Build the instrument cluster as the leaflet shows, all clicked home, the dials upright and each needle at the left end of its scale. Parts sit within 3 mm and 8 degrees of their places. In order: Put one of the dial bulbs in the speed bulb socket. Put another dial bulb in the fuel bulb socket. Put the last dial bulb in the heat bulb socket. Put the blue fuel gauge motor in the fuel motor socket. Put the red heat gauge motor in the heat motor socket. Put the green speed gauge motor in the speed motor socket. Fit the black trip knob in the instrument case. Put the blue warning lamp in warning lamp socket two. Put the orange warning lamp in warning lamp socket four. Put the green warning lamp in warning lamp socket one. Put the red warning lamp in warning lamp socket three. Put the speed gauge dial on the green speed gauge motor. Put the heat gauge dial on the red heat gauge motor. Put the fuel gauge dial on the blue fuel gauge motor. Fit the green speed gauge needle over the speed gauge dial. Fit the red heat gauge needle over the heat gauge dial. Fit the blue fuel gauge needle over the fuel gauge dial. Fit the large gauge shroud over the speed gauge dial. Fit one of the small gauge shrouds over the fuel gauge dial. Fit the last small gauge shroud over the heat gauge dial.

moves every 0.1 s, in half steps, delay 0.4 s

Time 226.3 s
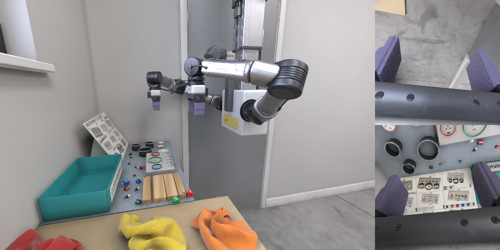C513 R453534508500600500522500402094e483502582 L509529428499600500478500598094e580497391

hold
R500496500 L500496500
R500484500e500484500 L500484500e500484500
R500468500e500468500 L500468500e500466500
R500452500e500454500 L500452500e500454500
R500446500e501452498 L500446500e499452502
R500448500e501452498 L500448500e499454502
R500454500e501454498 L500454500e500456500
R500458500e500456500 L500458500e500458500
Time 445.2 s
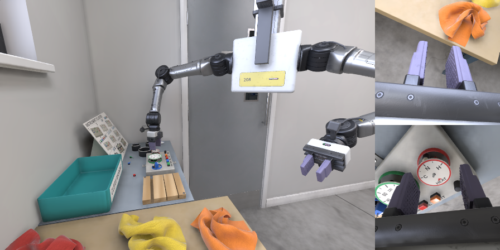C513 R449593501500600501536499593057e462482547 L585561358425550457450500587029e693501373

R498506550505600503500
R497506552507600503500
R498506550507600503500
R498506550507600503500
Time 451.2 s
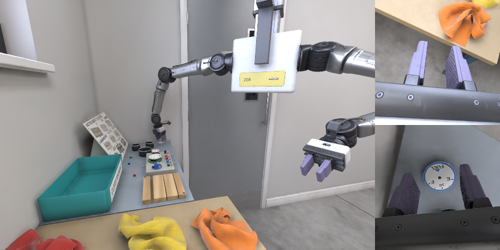C513 R448604573517597518573500432057e466482555 L585561358425550457450500587029e693501373

hold
R500500500500500500496
hold
R500500500500500500496
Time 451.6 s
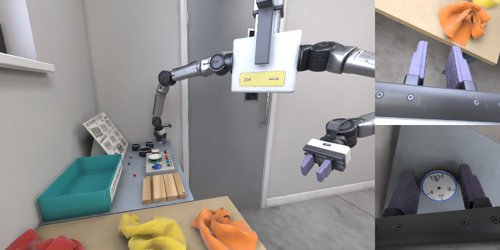C513 R449609574516597518573501432054e466488554 L585561358425550457450500587029e693501373

hold
R500500500500500500496
hold
hold
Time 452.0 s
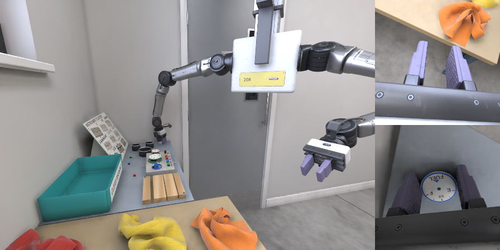C513 R449609574516597518573501432049e466488554 L585561358425550457450500587029e693501373

R500488500
R502472496
R501452485500502500500
R501444465498506499500
R506452427498512499500
R512468392500518500500
R514480369500520500500
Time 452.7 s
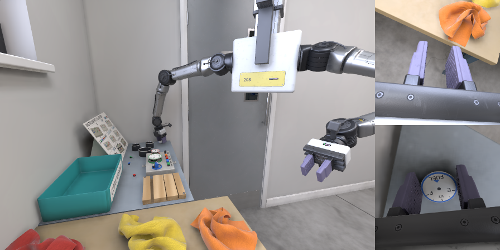C513 R449607573516597518573501432049e466485554 L585561358425550457450500587029e693501373

R513484362499522502500
R513486362499524502500
R513486362498524499500
R514486360498524499500
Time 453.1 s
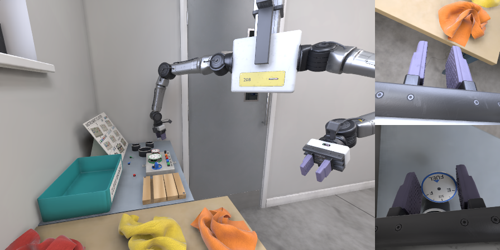C513 R450598560517597516568501427049e466475556 L585561358425550457450500587029e693501374

R514486360500522500500
R515488363500522500500
R516488361498522499500e484538459
R515486363498524499500
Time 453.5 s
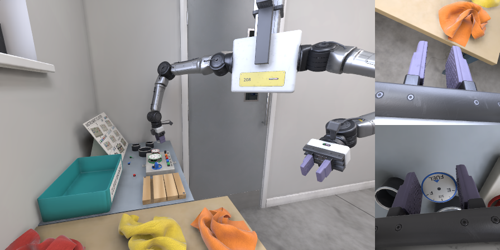C513 R453594532519597513555501417049e465475555 L585561358425550457450500587029e693501373

R512484359500524500500
R514486360501522498500
R515488363501522498500
R513492371501522498500
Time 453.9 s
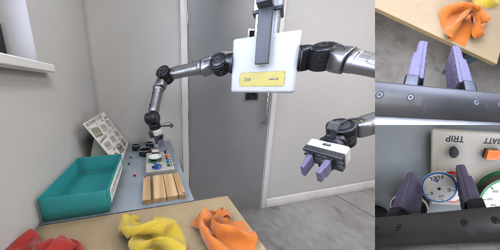C513 R457592504521597510542500409049e463483548 L585561358425550457450500587029e693501373

R511500385500518500500
R509516418498512499500
R506532454498508499500
R503536484500504500500
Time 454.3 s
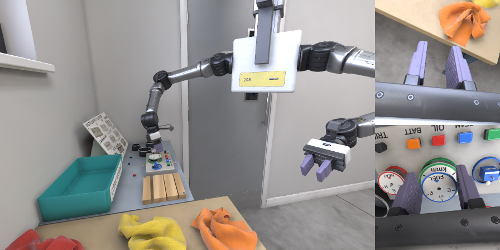C513 R460588472523597506524501403049e460495531 L585561358425550457450500587029e693501373

R499528497
hold
R499504502
hold
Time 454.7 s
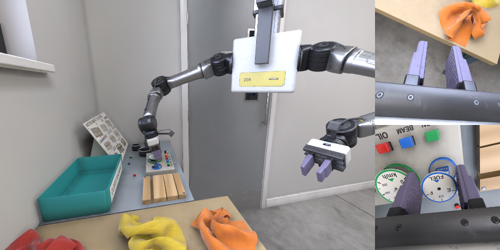C513 R462591457524597504517500401049e460501523 L585561358425550457450500587029e693501373

hold
R500502500
R501504498
R499508497
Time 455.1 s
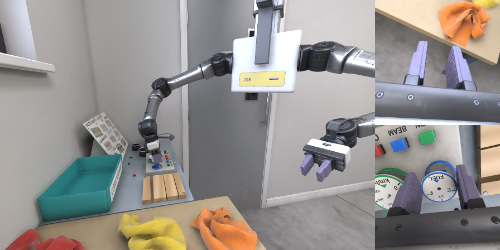C513 R462595457524597504516500401049e460503521 L585561358425550457450500587029e693501373

R501510498
R500512500
R499512502
R499512502
R502512501
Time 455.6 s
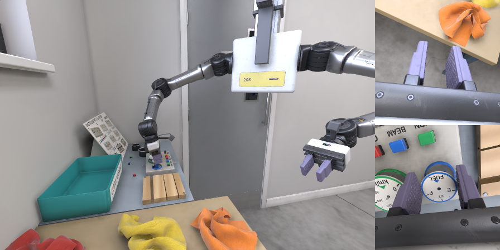C513 R462596456524597504516500401049e461504520 L585561358425550457450500587029e693501373

R504512502
R505512503
R500500500
hold
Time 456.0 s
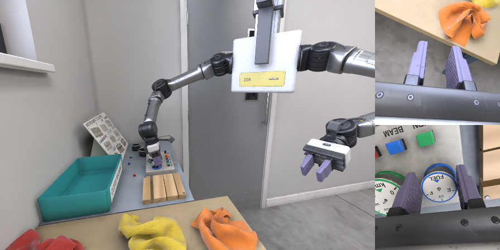C513 R462598457524597504516500401049e461505520 L585561358425550457450500587029e693501373

hold
hold
hold
hold
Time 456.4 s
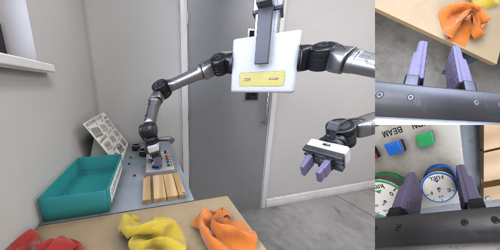C513 R462598457524597504516500401049e461505520 L585562358425550457450500587029e693501373

R500500500500500500510
R500500500500500500509
hold
hold
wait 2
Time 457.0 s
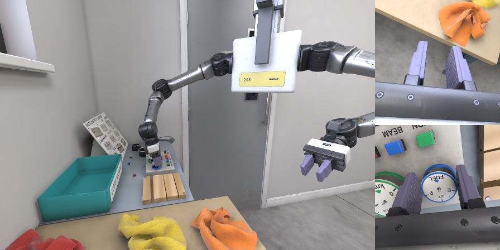C513 R462598457524597504516500401049e461505520 L585561358425550457450500587029e693501373

R500496500
R500488500
R494478504500502500500
R485468513501508503500
R465470532504518506496
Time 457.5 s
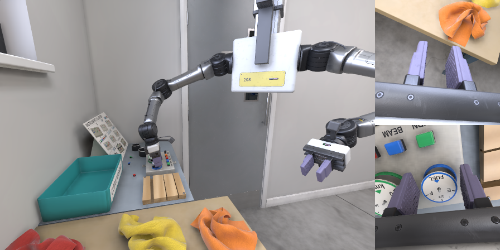C513 R462598457524597504516500401058e461505520 L585561358425550457450500587029e693501373

R440484555506530510500
R417500575506540512500
R405508587506546514500
R398510591506548516496
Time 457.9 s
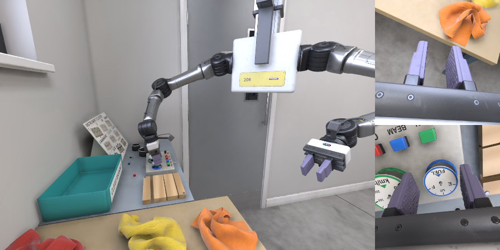C513 R460593458523597504512501401058e460501524 L585561358425550457450500587029e693501373

R398512593504548515500
R398512591502548514496
R400512592502550514500
R406512585502548514496e503498508
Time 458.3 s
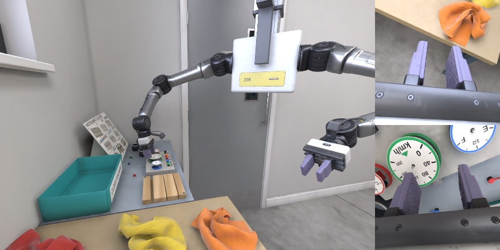C513 R443593474515599503483505402050e460497533 L585561358425550457450500587029e693501373

R417518575500540513500e503508499
R438520555499530511496e502514492
R467520531499516506500
R489514510501506503496
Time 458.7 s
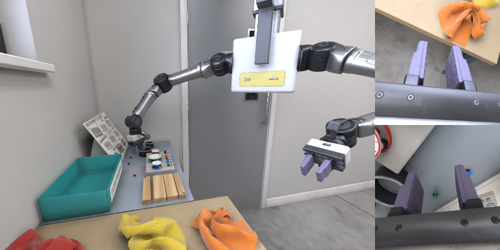C513 R424596490507600501454504411046e461495536 L585561358425550457450500587029e693501373

hold
R500502500500500500496
R500500500
R500500500500500500496
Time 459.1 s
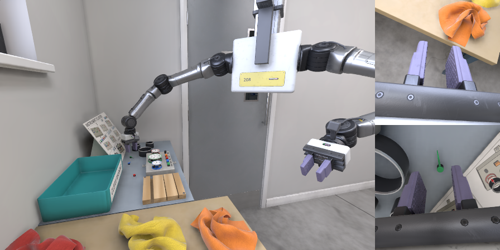C513 R411599502500600500435500424034e461498535 L585561358425550457450500587029e693501373

hold
R500500500500500500496
R496506503500500500495
R487518509500502500500
